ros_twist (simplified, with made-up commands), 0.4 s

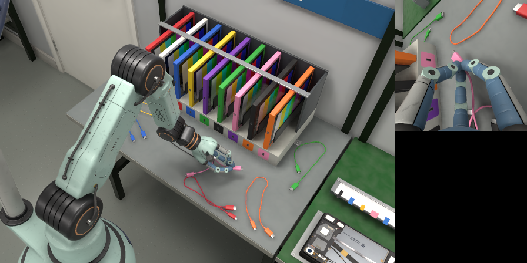R 468 -149 59, 33 -72 -61, -44 45 -78, 0, tips 0 -6 147, 8 3 147, -7 3 148. Base. Camera -185 -526 1205, 48 38 -79, 61 -79 -1

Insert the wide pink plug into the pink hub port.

twist: {linear: {x: 0.015, y: -0.026, z: 0.015}, angular: {x: -0.45, y: 0.32, z: 0.43}}
gripper: {position: 0.000}
thumb: {thumb_x: 0.000, thumb_y: 0.000, thumb_z: 0.000}
index: {index_x: 0.000, index_y: 0.000, index_z: 0.000}
middle: {middle_x: 0.000, middle_y: 0.000, middle_z: 0.000}
cmd_vel: {linear: {x: 0.000, y: 0.000}, angular: {z: 0.000}}
